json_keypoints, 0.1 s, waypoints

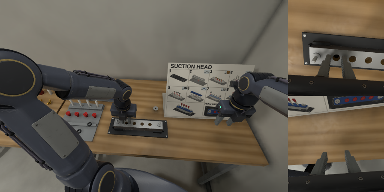R 439 -183 141, 0 0 -100, 29 -96 0, 40. L 343 238 51, 0 0 -100, 29 -96 0, 24. Base. Camera 46 28 632, 63 24 -74, 36 -93 0
{"right": {"points": [438.3, -183.3, 260.6, 430.0, -154.5, 140.6, 447.6, -211.7, 140.6]}, "left": {"points": [343.0, 238.0, 171.3, 349.5, 217.1, 51.3, 337.1, 258.9, 51.3]}, "base": [0.0, 0.0, 0.000]}

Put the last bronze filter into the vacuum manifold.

{"right": {"points": [438.0, -183.1, 260.8, 429.9, -154.5, 140.8, 446.9, -211.8, 140.8]}, "left": {"points": [346.3, 253.0, 203.8, 353.1, 232.1, 83.8, 340.7, 273.9, 83.8]}, "base": [0.8, -0.7, 0.000]}
